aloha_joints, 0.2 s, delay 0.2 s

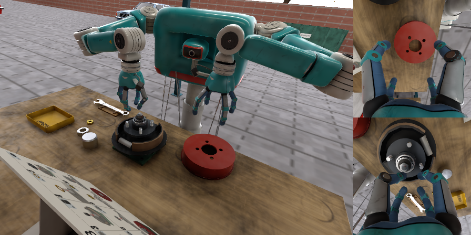R joints 69 32 -57 101 76 -102 158, 425 -91 179, 0 0 -100, 16 -99 0, 35, tips 0 -24 123, 24 0 123, 0 24 123, -24 0 123. L joints 67 53 -55 124 -92 100 -59, 361 183 218, -1 0 -100, -78 -63 0, 112, tips 0 62 123, 62 0 124, 0 -63 123, -62 0 123. Torso joints 491. Base. Camera 872 271 488, -78 -33 -53, -44 89 9
[1.177, 0.919, -0.963, 2.160, -1.610, 1.754, -1.023, 0.89, 0.000, 0.062, 0.123, 0.062, 0.000, 0.124, 0.000, -0.063, 0.123, -0.062, 0.000, 0.123, 1.197, 0.554, -1.000, 1.761, 1.325, -1.785, 2.758, 0.28, 0.000, -0.024, 0.123, 0.024, 0.000, 0.123, 0.000, 0.024, 0.123, -0.024, 0.000, 0.123, 0.491, 0.000, 0.000, 0.000]

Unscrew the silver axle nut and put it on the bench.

[1.176, 0.920, -0.962, 2.160, -1.610, 1.753, -1.023, 0.89, 0.000, 0.063, 0.124, 0.062, 0.000, 0.124, 0.000, -0.063, 0.123, -0.063, 0.000, 0.123, 1.188, 0.457, -1.040, 1.677, 1.262, -1.750, 2.837, 0.24, 0.000, -0.021, 0.123, 0.019, 0.000, 0.123, 0.000, 0.020, 0.123, -0.020, 0.000, 0.123, 0.491, 0.000, 0.000, 0.000]
